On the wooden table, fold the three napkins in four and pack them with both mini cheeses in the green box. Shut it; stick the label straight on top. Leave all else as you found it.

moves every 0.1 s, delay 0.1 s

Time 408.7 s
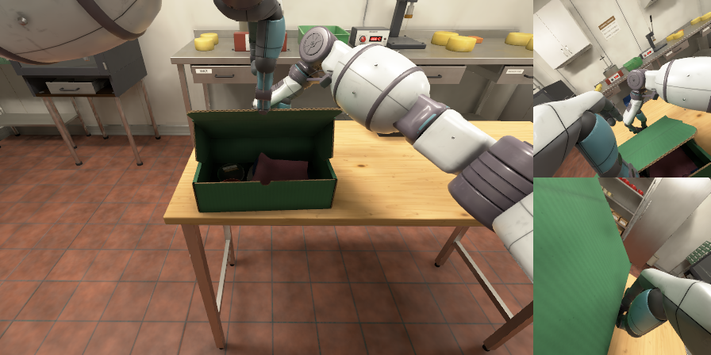C537 R499591409500600500400500500000t521550653i530565654m506564654e583561323 L494538363500597523501523403095t521501653i530385655m506385654e383519310 E500537

L500510495503500500500t500497500
L500510496504500500500t500496500
L500511497504500500500t500495501e496503498
L500511497504500500500t500494501
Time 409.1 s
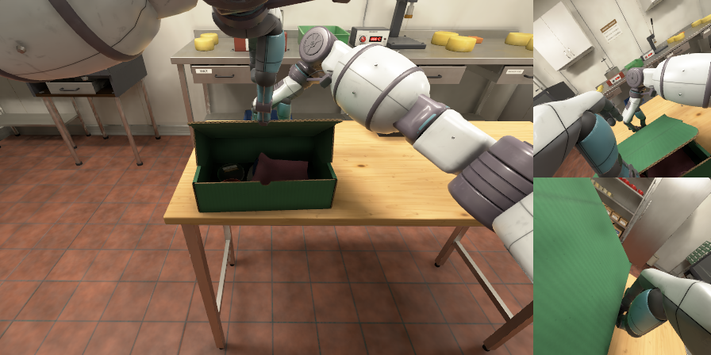C537 R499591409500600500400500500000t521550653i530565654m506564654e583561323 L494541361500596526501526404097t521502652i530385655m506385654e382521310 E500537

L500510498504500500500t500493501
L500509499504500500500t500491501
L499509499504500501500t501491501
L499509498505500501500t501491501
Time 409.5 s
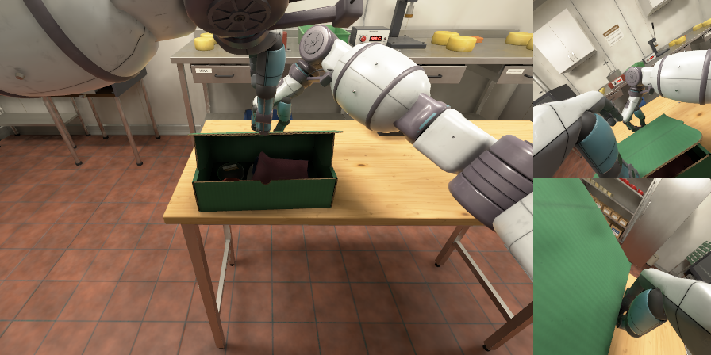C537 R499590409500600500400500500000t521550653i530565654m506564654e583561323 L494544359500595531501531405096t521502653i530385655m506385654e381522309 E500537

L500509498505500500500
L500509499505500500500t500490501
L499508500505500500500t500489501
L499507501505500500500t500488501
